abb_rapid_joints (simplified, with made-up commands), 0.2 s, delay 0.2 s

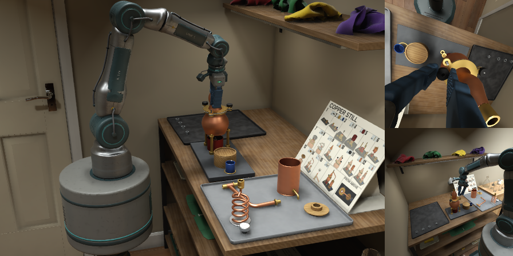R joints -10 8 108 12 61 7, 479 124 256, 1 18 -98, 5 98 18, 24. Torso joints 152. Base. Camera -52 -1567 825, 23 90 -36, 97 -26 -2
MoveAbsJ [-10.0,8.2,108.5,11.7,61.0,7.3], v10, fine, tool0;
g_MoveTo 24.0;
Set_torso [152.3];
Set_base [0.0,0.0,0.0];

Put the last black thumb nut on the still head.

MoveAbsJ [-9.8,8.1,108.7,11.7,61.0,7.1], v10, fine, tool0;
g_MoveTo 15.2;
Set_base [0.0,-0.1,0.0];
